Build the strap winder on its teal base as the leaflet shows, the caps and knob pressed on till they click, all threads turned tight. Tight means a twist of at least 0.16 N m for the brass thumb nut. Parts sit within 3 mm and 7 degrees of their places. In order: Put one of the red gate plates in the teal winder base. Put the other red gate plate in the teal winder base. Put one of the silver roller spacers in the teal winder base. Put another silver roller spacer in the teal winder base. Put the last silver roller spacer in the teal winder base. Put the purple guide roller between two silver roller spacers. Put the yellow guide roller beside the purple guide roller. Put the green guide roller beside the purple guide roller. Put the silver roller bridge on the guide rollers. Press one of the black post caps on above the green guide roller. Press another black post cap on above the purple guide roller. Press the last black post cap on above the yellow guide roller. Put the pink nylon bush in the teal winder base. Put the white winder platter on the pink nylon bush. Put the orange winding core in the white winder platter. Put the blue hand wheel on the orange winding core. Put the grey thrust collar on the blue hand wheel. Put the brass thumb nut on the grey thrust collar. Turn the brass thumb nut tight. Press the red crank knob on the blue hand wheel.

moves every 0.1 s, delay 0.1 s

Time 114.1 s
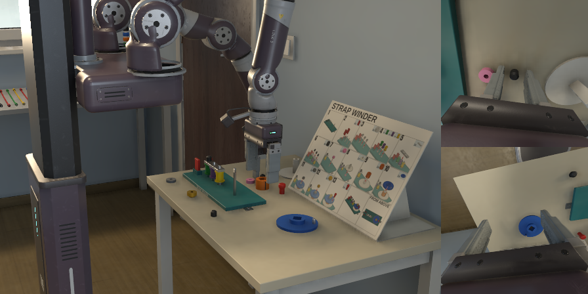C516 R528613585501600500459500591094e531486585 L537655701499600500591501542016e501540688

hold
L499498500
L499492500
L497484499
L487476496
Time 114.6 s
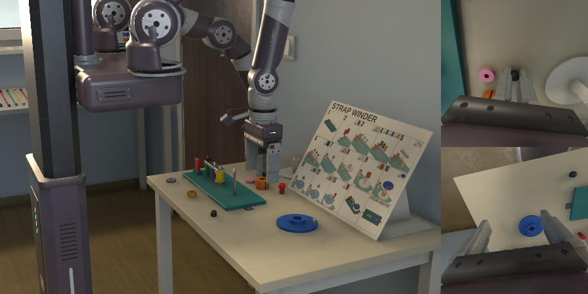C516 R529613585501600500459500591094e531486585 L537653701500600500591500542015e501538688

L476469493
L463467490
L453468487
L447471486
L447476486500500501500
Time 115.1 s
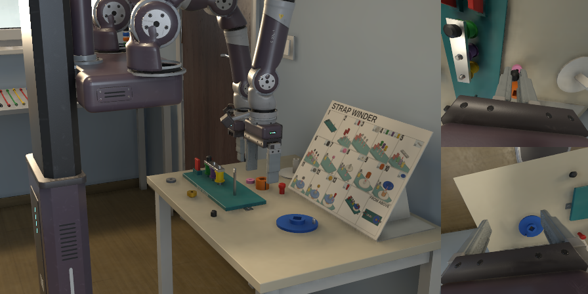C516 R528613585501600500459500591094e531486585 L519637696501600500591499542015e501515689

L457484488
L467492491
L472498493
L480505495
L490510497
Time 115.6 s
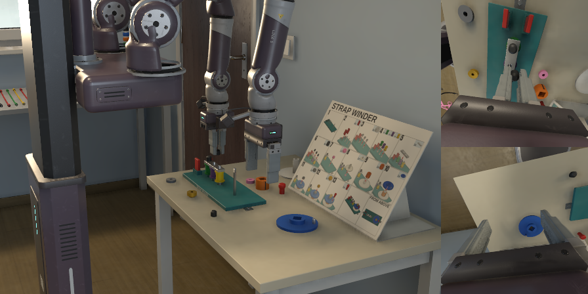C516 R528613585501600500459500591094e531486585 L500631691500600500591500542015e497504689

L496508499
Le467506486
Le467503486
Le467503486
Le467503486
Le467503486
L499499499e467503485
Le467503485
Le467503485
Le467503485
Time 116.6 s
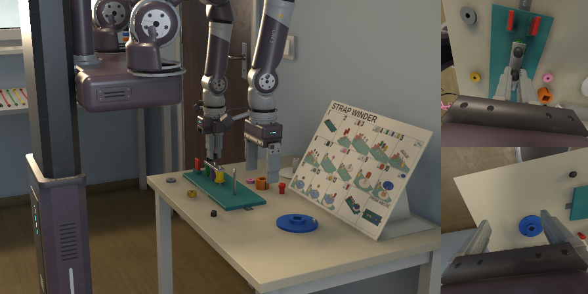C516 R528613585501600500459500591094e531486585 L498634690500600500591500542015e498507689

Le467503485
Le467503485
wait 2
L500501499
L500502499500500499500
L500503499
L499503500
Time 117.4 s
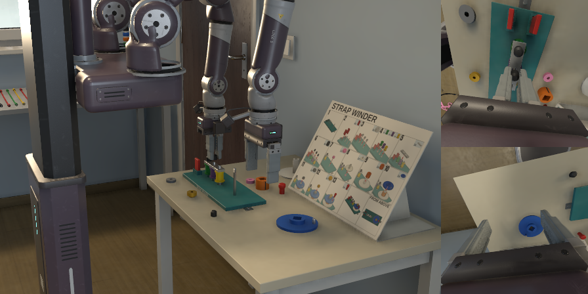C516 R528613585501600500459500591094e531486585 L499635690500600500591499542015e498508689

L499503500
L499504500
L499505500
L499505500
L499504500
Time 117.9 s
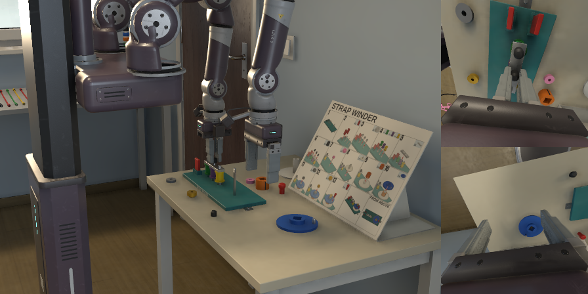C516 R528613585501600500459500591094e531486585 L499637690500600500591499542015e498510689

L499504500
L499504500
L499507500
L499509500
L500510500
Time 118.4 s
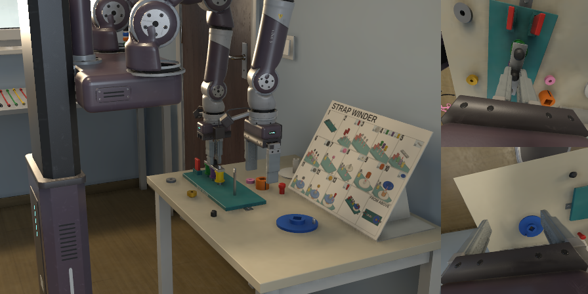C516 R528613584501600500459500591094e531486585 L498639690500600501591499542015e498512689

L499513500
L499500500
hold
hold
hold
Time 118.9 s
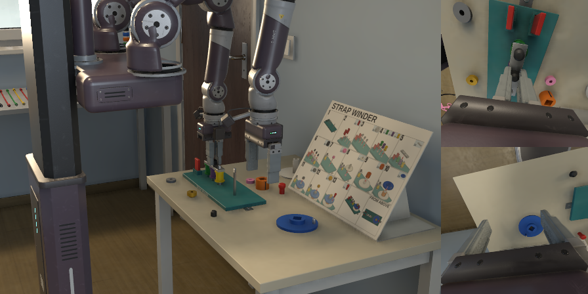C516 R529613585500600500459500591094e531486585 L498639690500600500591500542016e498512689

hold
hold
L499497500
hold
hold
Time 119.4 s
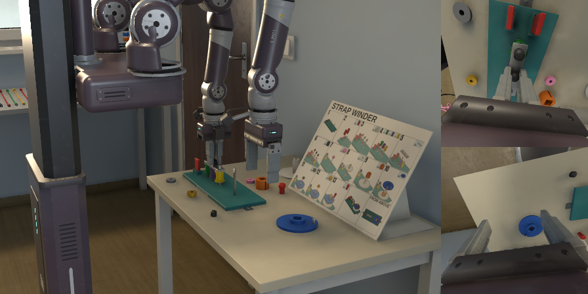C516 R529613585501600500459500591094e531486585 L498639690500600500591499542016e498512689

L499499500
hold
hold
hold
L499499500500500500511
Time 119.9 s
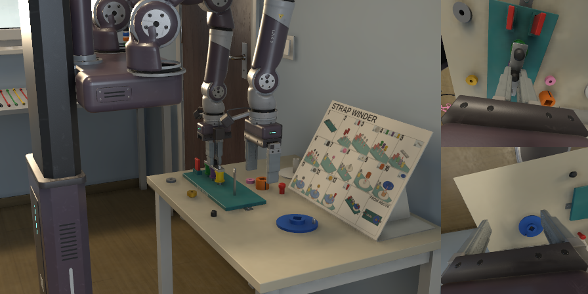C516 R528613584501600500459500591094e531486585 L498639690500600501591499542016e498512689

hold
hold
hold
hold
L499492500
L499483499500500500512
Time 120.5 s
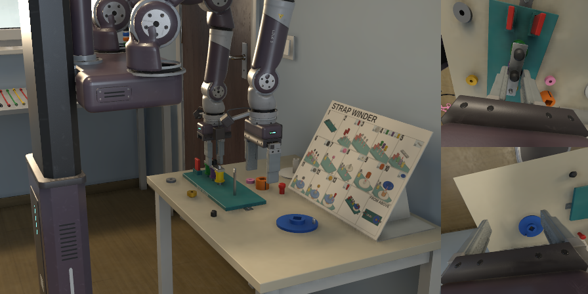C516 R528613585501600500459500591094e531486585 L498639690500600500591499542027e498512689

L499477487
L499477471
L500488455
L500503443
L499513438
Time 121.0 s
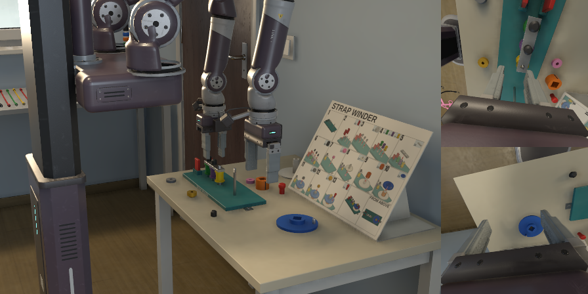C516 R528613585501600500459500591094e531486585 L499630675501600501591499542039e500503678

L500517438
L499519438
L499519438499500500500
L499517442
L499515449
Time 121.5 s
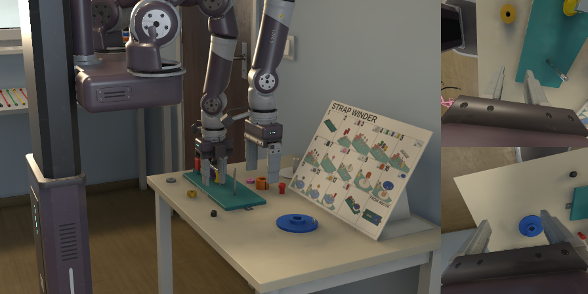C516 R529613584501600500459500591094e531486585 L499640640500600501591500542039e500512642

L500511462
L500507476
L500504488
L500501496
hold
